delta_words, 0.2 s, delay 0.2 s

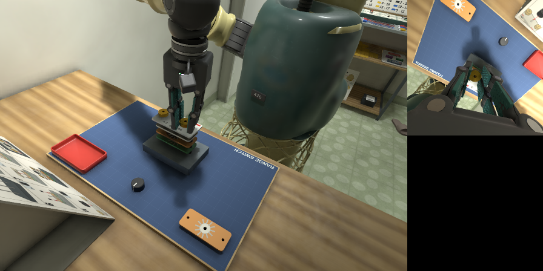R -8 320 422, 0 100 0, -96 0 26, 22. Camera 1291, 6 65 76, 100 -10 0

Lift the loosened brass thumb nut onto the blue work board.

R left 27 down 4 near 55 cw 50 close 22
